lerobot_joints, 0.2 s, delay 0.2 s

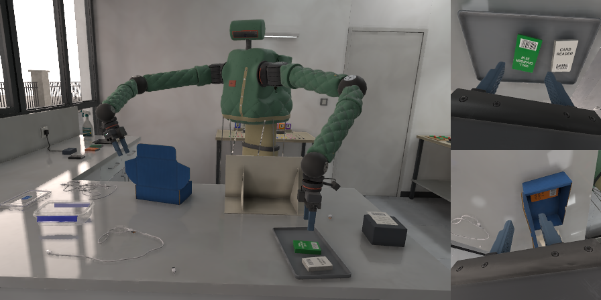R joints 81 31 -97 72 110 -71 -79, 903 -105 238, -19 36 -91, -91 -42 2, 46. L joints 76 70 -107 70 96 -60 -56, 722 792 114, 0 0 -100, 81 58 0, 72. Torso joints 909. Base. Camera 1652 1192 590, -74 -63 -23, -65 76 2
{"right_j1.pos": 80.9, "right_j2.pos": 30.5, "right_j3.pos": -97.2, "right_j4.pos": 72.1, "right_j5.pos": 110.2, "right_j6.pos": -71.0, "right_j7.pos": -79.0, "right_grip.pos": 42, "left_j1.pos": 75.9, "left_j2.pos": 70.3, "left_j3.pos": -106.6, "left_j4.pos": 69.7, "left_j5.pos": 96.3, "left_j6.pos": -60.0, "left_j7.pos": -56.1, "left_grip.pos": 66, "t1.pos": 909.0, "forward.pos": 0.0, "left.pos": 0.0, "turn_left.pos": 0.0}

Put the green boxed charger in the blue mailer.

{"right_j1.pos": 80.9, "right_j2.pos": 30.5, "right_j3.pos": -97.2, "right_j4.pos": 72.1, "right_j5.pos": 110.3, "right_j6.pos": -71.0, "right_j7.pos": -79.0, "right_grip.pos": 42, "left_j1.pos": 74.6, "left_j2.pos": 69.6, "left_j3.pos": -106.4, "left_j4.pos": 68.7, "left_j5.pos": 96.6, "left_j6.pos": -59.0, "left_j7.pos": -56.4, "left_grip.pos": 66, "t1.pos": 908.9, "forward.pos": 0.0, "left.pos": 0.1, "turn_left.pos": 0.0}
